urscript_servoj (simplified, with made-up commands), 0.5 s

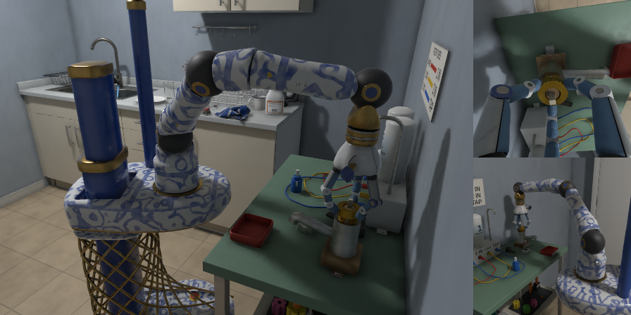R joints 67 46 56 67 -37 84 -136, 494 -338 139, 0 1 -100, -49 87 1, 41, tips 0 -27 146, 26 14 146, -25 15 146. Torso joints 481. Base. Camera 259 -934 501, -1 92 -39, 100 1 1
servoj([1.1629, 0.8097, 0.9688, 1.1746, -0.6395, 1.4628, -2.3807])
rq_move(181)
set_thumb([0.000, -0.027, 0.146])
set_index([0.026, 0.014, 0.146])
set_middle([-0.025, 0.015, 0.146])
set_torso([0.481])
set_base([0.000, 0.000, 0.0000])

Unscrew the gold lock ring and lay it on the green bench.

servoj([1.1414, 0.7752, 0.9507, 1.1056, -0.6047, 1.5298, -2.2982])
rq_move(208)
set_thumb([0.000, 0.013, 0.118])
set_index([-0.023, -0.013, 0.100])
set_middle([0.023, -0.012, 0.101])
set_base([0.000, 0.000, -0.0001])
